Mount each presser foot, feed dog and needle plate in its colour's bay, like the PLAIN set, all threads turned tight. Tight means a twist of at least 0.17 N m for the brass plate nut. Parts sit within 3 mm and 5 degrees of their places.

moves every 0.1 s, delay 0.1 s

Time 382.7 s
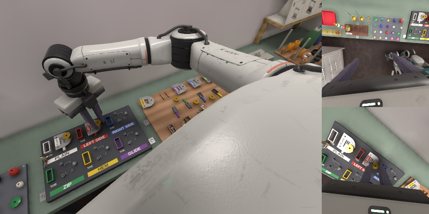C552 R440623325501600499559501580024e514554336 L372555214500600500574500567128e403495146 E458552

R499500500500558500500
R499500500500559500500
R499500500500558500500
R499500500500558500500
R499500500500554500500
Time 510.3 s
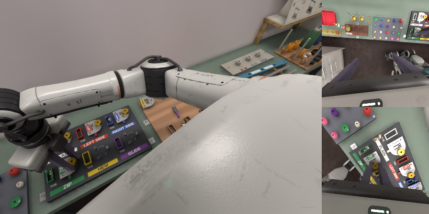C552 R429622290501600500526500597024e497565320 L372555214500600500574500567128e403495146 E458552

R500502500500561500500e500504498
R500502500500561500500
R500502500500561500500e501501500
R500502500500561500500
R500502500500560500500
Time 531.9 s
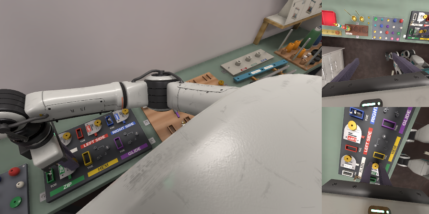C552 R429623290499600499560500420024e498571317 L372555214500600500574500567128e403495146 E458552

hold
hold
R500500500500500500510
R500500500500500500506
hold
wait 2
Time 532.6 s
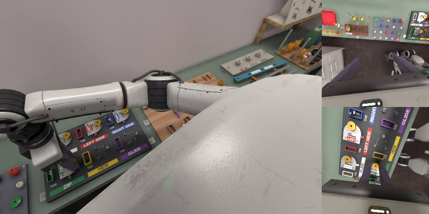C552 R429623290499600499559500419030e498571317 L372555214500600500574500567128e403495146 E458552

hold
R500500500500496500500
R500500500500475500500e499497502
R500500500500452500500
R500500500500442500500
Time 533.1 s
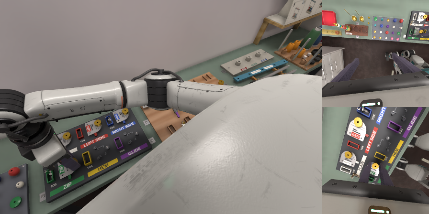C552 R429623289499600499578500437030e498571317 L372555214500600500574500567128e403495146 E458552

R500500500500441500500
R500500500500441500500
R500500500500440500500
R500500500499440500500
R500500500499440500500
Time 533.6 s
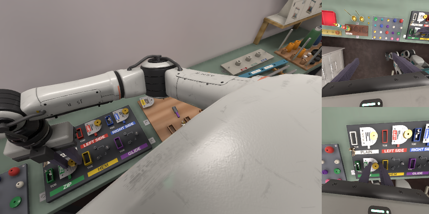C552 R429623289501600499591500542030e497563321 L372555214500600500574500567128e403495146 E458552

R500499500500440500500
R500499500500440501500
R500500500499440500500
R500500501500440500500
R500500500500441500500e499495501
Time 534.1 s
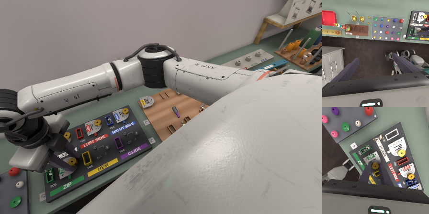C552 R429623290501600500501500600030e496557323 L372555214500600500574500567128e403495146 E458552

R500500500500441500500
R500500500499440500500
R500500500499440500500
R500500500500440500500
R500500500500440500500
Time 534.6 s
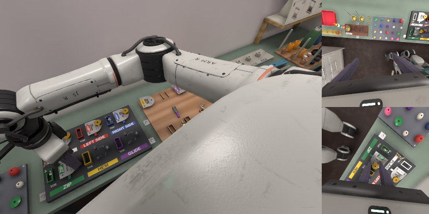C552 R429623290501600500411500545030e496553324 L372555214500600500574500567128e403495146 E458552

R500500500500440500500
R500500500500441500500
R500500500500441500500
R499499500500440500500
R500500500500440500500
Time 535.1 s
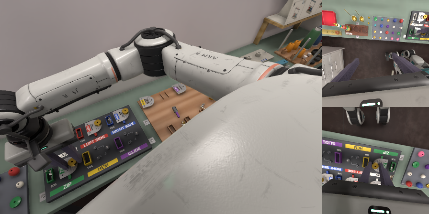C552 R429623290499600501421500439030e496549325 L372555214500600500574500567128e403495146 E458552

R500500500500440500500
R500500500500440500500
R500500500500444500495
R500500500500465500500
hold
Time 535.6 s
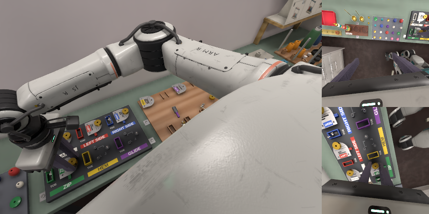C552 R429623290499600500514500401026e496546326 L372555214500600500574500567128e403495146 E458552

R500500500500498500495
hold
hold
R500500500500505500500
R500500500500525500495
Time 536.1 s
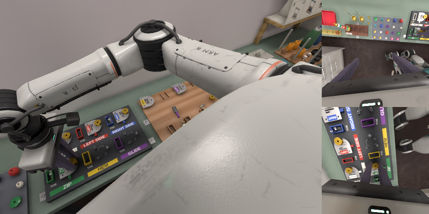C552 R429623290499600500518500402024e496546326 L372555214500600500574500567128e403495146 E458552

R500500500500547500500
R500500500500558500500e500509498
R500500500500560500500
R500500500500560499500
R500500500500560499500
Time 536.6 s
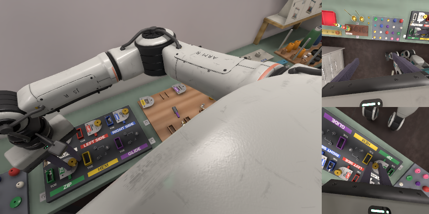C552 R429623290499600501433500426023e496549325 L372555214500600500574500567128e403495146 E458552

R500500500500560500500
R500500500500559500500
R500500500500559500500
R500500500500560500500
R500500500500560500500
